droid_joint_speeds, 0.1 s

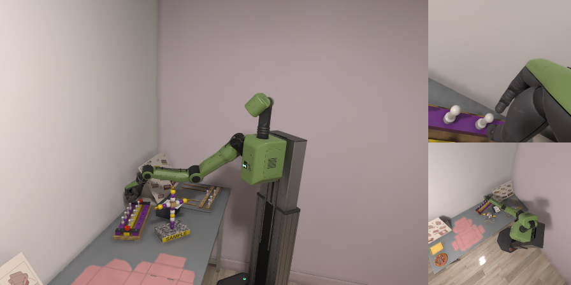R joints 39 25 59 -68 33, 648 -444 105, 0 0 -100, 72 -69 0, 9, tips 15 30 124, 15 64 125, 6 43 73, -10 41 65. Torso joints 736. Base. Camera 892 1052 895, -45 -85 -26, -89 45 6

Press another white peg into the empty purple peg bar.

[-0.66, 0.07, 1.20, -0.70, 0.43, 0.91, 0.000, 0.000, 0.000, 0.000, 0.000, 0.000, 0.000, 0.000, 0.000, 0.000, 0.000, 0.000, 0.000, 0.000, 0.000, 0.00]
